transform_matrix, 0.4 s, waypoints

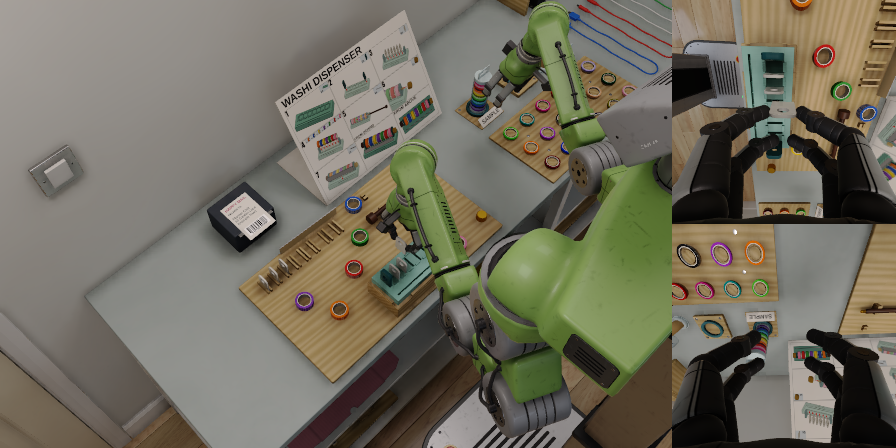R 540 -388 208, 28 0 -96, 0 100 0, 50, tips 18 -33 147, 18 33 147, -18 33 147, -18 -33 147. L 435 39 165, 1 1 -100, 100 1 1, 26, tips 18 19 147, 18 -23 147, -18 -13 144, -18 12 145. Base. Camera -86 640 1462, 42 -33 -84, -68 -74 -5
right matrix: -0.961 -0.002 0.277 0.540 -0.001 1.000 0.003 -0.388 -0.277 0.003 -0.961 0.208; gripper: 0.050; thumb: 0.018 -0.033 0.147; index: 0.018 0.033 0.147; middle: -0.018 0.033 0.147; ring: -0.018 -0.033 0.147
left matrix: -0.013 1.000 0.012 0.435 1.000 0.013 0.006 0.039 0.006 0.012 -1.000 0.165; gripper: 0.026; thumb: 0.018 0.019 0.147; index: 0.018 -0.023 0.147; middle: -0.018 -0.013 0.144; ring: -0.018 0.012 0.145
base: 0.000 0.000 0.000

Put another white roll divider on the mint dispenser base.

right matrix: -0.961 -0.002 0.278 0.541 0.000 1.000 0.006 -0.387 -0.278 0.005 -0.961 0.207
left matrix: -0.010 1.000 0.002 0.420 1.000 0.010 0.000 0.026 0.000 0.002 -1.000 0.131; gripper: 0.012; thumb: 0.018 0.017 0.146; index: 0.018 -0.020 0.146; middle: -0.018 -0.018 0.146; ring: -0.018 0.018 0.146
base: 0.001 -0.001 0.000
